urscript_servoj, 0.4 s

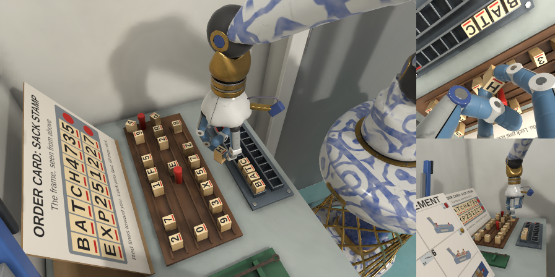R joints -37 37 -71 120 45 56 -85, 422 -121 108, 0 1 -100, 89 45 1, 29, tips 0 29 102, 17 9 146, -16 9 147. Torso joints 550. Base. Camera 627 233 568, -29 -62 -73, -91 42 1
servoj([-0.6433, 0.6497, -1.2338, 2.0881, 0.7778, 0.9781, -1.4916])
rq_move(203)
set_thumb([0.000, 0.029, 0.102])
set_index([0.017, 0.009, 0.146])
set_middle([-0.016, 0.009, 0.147])
set_torso([0.550])
set_base([0.000, 0.000, 0.0000])

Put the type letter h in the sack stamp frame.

servoj([-0.5473, 0.4976, -1.1131, 2.1756, 0.5983, 0.8435, -2.1164])
rq_move(230)
set_thumb([0.000, 0.028, 0.102])
set_index([0.011, 0.009, 0.144])
set_middle([-0.010, 0.008, 0.144])
set_base([0.000, 0.000, 0.0001])
